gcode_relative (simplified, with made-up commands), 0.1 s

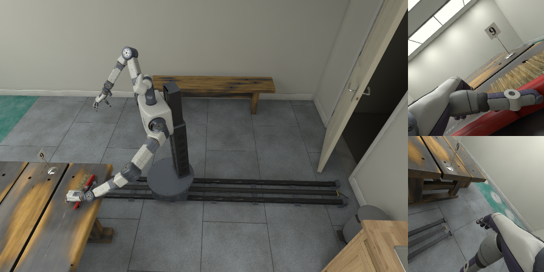R 372 -459 171, 0 0 -100, 100 0 0, 96, tips 15 -12 123, 21 106 124, 4 106 125, -13 107 122, -28 104 102. L 761 236 18, 46 -31 -83, -70 45 -55, 25, tips 113 7 64, 20 -31 95, 6 -34 94, -9 -31 89, -20 -33 83. Base. Camera 353 1462 1523, -31 -64 -71, -89 45 -1

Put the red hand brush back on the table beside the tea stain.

T2 G91 G1 X0.0 Y0.0 Z0.0 A0.0 B0.0 C0.0 S24.1
T2 M100 (thumb) 0.3 -1.5 0.4
